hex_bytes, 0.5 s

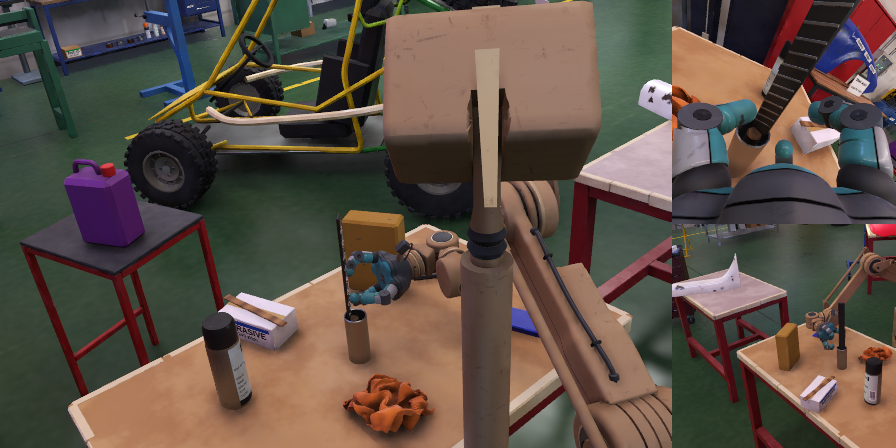R -37 735 1087, -89 4 -46, -46 3 89, 58, tips 0 -42 116, 33 19 115, -33 19 115. Camera 891, -5 47 88, 99 11 0

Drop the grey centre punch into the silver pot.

8B17FB661800800800878800800800800800800800800800
